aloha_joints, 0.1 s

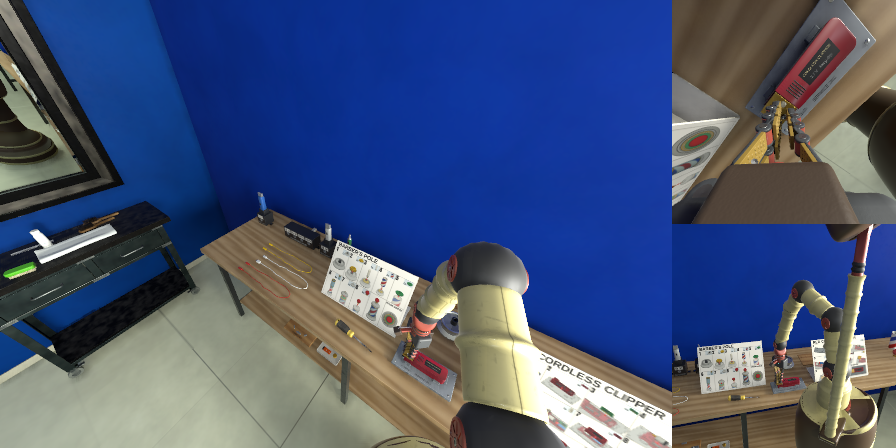R joints 24 13 49 97 1 21 68, 442 -184 70, -1 1 -100, -100 6 1, 8. Torso joints 306. Base. Camera 62 176 1014, 80 -13 -59, -16 -99 0
[0.426, 0.233, 0.854, 1.701, 0.016, 0.359, 1.193, 0.06, 0.306, 0.000, 0.000, 0.000]

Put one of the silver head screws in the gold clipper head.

[0.427, 0.231, 0.857, 1.708, 0.001, 0.349, 1.721, 0.00, 0.306, 0.000, 0.000, 0.000]
